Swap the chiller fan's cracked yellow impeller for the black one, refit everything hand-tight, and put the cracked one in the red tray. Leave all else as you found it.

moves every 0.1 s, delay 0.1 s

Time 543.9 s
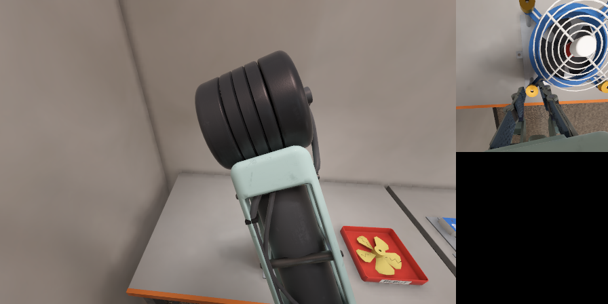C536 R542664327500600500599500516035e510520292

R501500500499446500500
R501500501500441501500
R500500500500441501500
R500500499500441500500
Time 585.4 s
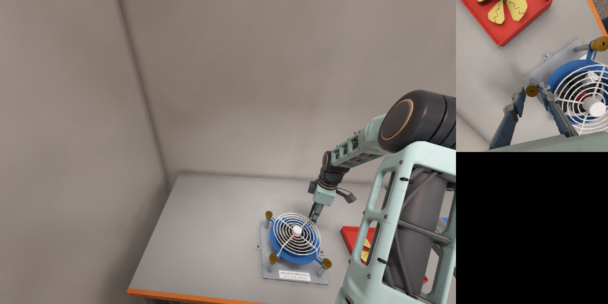C536 R589664368500600500469500405035e575532307

R500500500501440501500
R500500499500441500500
R500500500500441500500
R499500500500441501500
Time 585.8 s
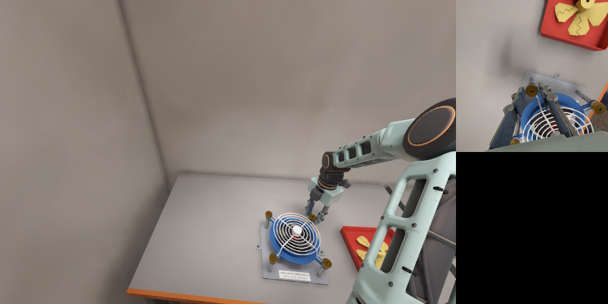C536 R589664368500600500555500416035e583534304

R500500500500446501485e515507493
R501500500500466500500
R500500500500488500500
R500500499500498500500
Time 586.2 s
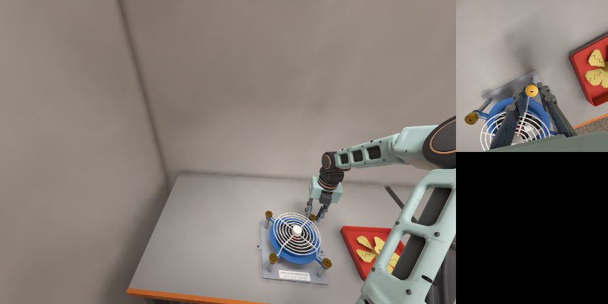C536 R589664368500600500597500475028e590537301

hold
R500500499500500500492
R500500499500505500500
R500500499500525500500
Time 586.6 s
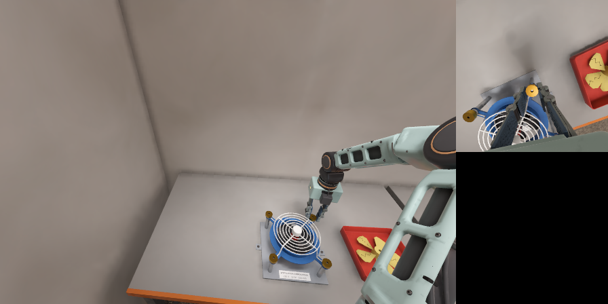C536 R589664368500600500597500477027e590537301

R500500499500547500500
R500500499500558500500
R500500499500561500500
R500500499500560500500
